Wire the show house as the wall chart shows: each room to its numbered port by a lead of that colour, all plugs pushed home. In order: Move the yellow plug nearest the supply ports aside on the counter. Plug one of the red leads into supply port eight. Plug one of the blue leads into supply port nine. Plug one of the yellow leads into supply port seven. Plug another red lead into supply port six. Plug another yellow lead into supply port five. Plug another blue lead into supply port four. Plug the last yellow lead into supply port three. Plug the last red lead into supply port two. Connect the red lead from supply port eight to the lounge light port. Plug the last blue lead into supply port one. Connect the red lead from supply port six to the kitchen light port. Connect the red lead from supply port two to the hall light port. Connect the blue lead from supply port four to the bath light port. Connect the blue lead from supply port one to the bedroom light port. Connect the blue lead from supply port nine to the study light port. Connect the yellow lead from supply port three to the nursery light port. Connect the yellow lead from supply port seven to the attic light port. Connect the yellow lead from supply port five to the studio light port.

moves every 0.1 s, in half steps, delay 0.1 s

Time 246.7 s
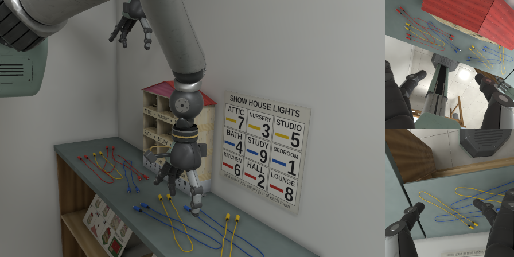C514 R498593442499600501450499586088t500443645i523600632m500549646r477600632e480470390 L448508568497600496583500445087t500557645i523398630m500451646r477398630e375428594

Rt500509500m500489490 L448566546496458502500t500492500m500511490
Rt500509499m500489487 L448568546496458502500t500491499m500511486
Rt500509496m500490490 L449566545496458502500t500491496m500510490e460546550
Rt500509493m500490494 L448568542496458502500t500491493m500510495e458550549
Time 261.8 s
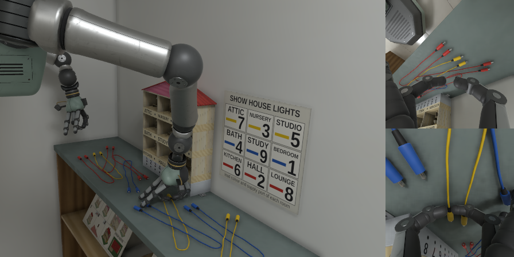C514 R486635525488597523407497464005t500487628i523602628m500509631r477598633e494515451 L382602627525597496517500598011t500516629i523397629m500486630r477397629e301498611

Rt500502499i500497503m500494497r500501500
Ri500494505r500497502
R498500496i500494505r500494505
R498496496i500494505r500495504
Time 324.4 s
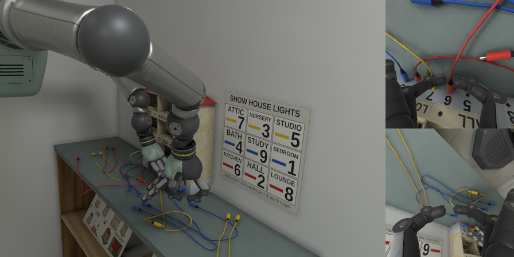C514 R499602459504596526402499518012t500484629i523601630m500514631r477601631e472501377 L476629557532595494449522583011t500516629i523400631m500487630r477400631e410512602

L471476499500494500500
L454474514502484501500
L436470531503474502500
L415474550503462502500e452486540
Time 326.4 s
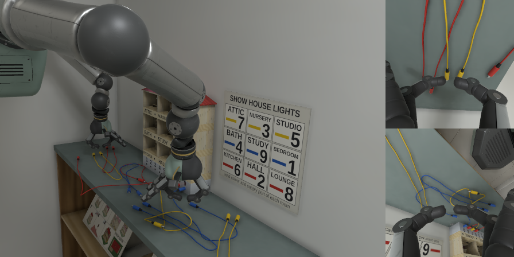C514 R499602459504596526402499518012t500484629i523601630m500514631r477601631e472501377 L402623630491596525412504452012t500516628i523398630m500486630r477397629e355505627

L499500504500498500500
hold
hold
L498502499500496500500
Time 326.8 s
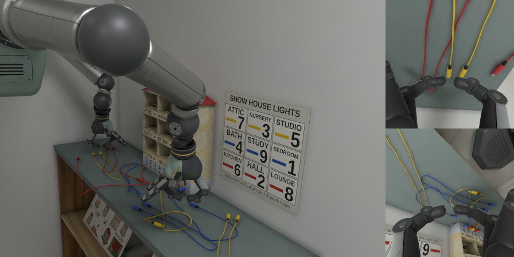C514 R499602459504596526402499518012t500484629i523601630m500514631r477601631e472501377 L402623632490596525413504450012t500516628i523398630m500486630r477397629e355505627

L500508500500492500500
L502518501500492500500
L502526501498492499500
L499532502
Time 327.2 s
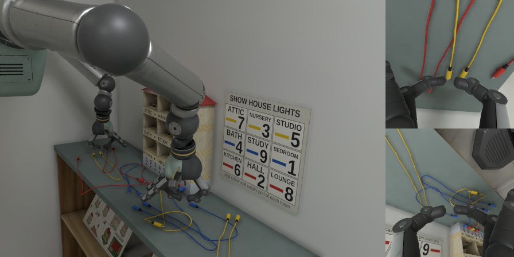C514 R499602459504596526402499518012t500484629i523601630m500514631r477601631e472501377 L402627632488596524416503446012t500516628i523398630m500486630r477397629e358507626

L498534499
L497528498
L498518499
L497510500
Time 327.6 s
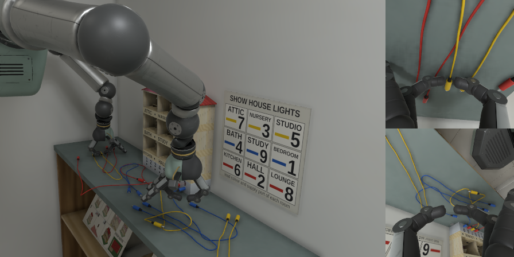C514 R499602459504596526402499518012t500484629i523601630m500514631r477601631e472501377 L402633632488597523417503445012t500516628i523398630m500486630r477397629e360510625

L496504502
L495504504t500500501
L495506507
L493506507
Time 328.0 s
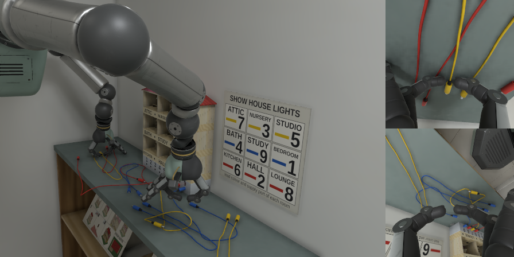C514 R499602459504596526402499518012t500484629i523601630m500514631r477601631e472501377 L402634633488597523417503445012t500516628i523398629m500486630r477397629e360511625

L494506505i500499499
Lt500500501
hold
hold
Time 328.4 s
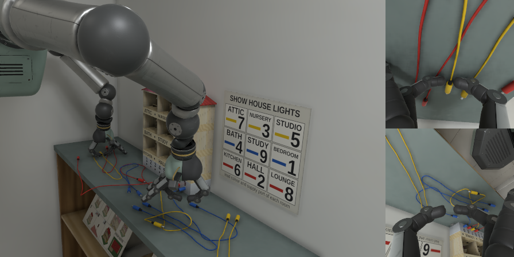C514 R499602459504596526402499518012t500484629i523601630m500514631r477601631e472501377 L402634633488597523417503445011t500516628i523397629m500486630r477397629e360511625

L495502504i500501500
L494498501
L494500501t500500501
L497502500501500498500
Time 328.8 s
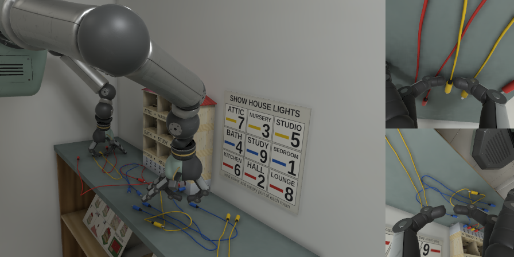C514 R499602459504596526402499518012t500484629i523601630m500514631r477601631e472501377 L402634633488597523417503445011t500515629i523398629m500486630r477397629e359511625

Li500500501
L498504499t500497500i500499500m500503500
Lt500495500m500505500
hold
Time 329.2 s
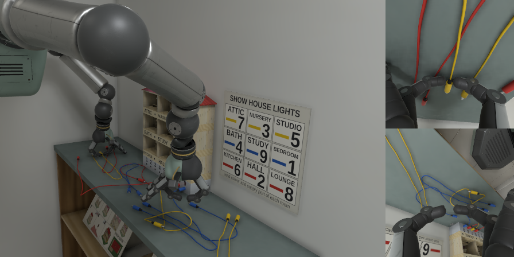C514 R499602459504596526402499518012t500484629i523601630m500514631r477601631e472501377 L402634633488597523417504445009t500514629i523396628m500487630r477397629e359511625

Lm500505500
Lt500500501m500505500
Lt500501500i500501501m500502499r500501501
L497502500t500499499i500504503m500504497r500505504
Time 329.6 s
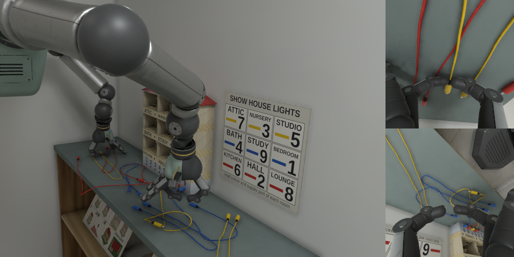C514 R499602459504596526402499518012t500484629i523601630m500514631r477601631e472501377 L402634633489597524417504445002t500511629i523397629m500491631r477397629e359511625

Li500507505r500506505
L496498499t500497499i500507506m500504498r500506505
L496494499i500506505m500504498r500506505
L498488499i500506505r500506505e506490502
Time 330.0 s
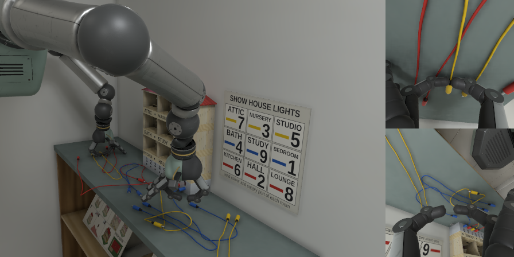C514 R499602459504596526402499518012t500484629i523601630m500514631r477601631e472501377 L402634633489597524417504445001t500511628i523400631m500492630r477403634e359511625

L498480499t500499500i500507505m500503499r500507505
L498478499i500502502r500505503
L497484500r500502501
L497490500i500496497r500501500
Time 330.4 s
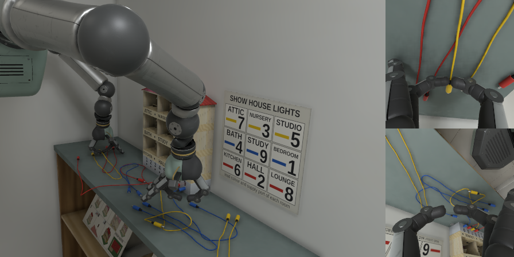C514 R499602459504596526402499518012t500484629i523601630m500514631r477601631e472501377 L402630633489597524417504445001t500511629i523409639m500492630r477411639e358508626

Li500496497
Li500496497r500499500
hold
hold
